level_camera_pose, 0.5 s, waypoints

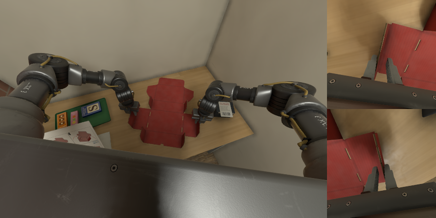R 219 716 316, 0 100 0, 99 0 -14, 15. L -200 716 376, 0 100 0, 99 0 -14, 23. Base. Head 8 60. Camera 1564, 0 87 50, 100 0 0
R555679329500600500599500486015 L450679344500600500599500486023 B500500500 E500500

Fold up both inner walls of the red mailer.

R555679329500600500599500486000 L450679344500600500599500486000
